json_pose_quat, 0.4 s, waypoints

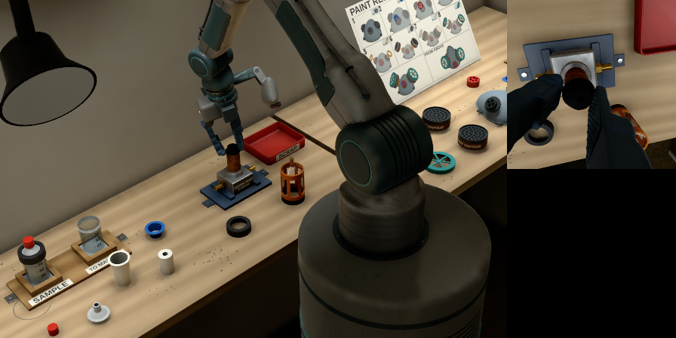R 579 -103 131, -6 -16 -99, -40 -90 17, 31. Base. Camera -734 884 1279, 63 -49 -60, -65 -76 -6
{"arm": {"position": [0.579, -0.103, 0.131], "rotation": [0.085, 0.975, -0.205, -0.013], "gripper": 0.031}, "base": [0.000, 0.000, 0.000]}

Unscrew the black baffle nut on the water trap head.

{"arm": {"position": [0.578, -0.103, 0.130], "rotation": [0.087, 0.965, -0.245, -0.014], "gripper": 0.034}}
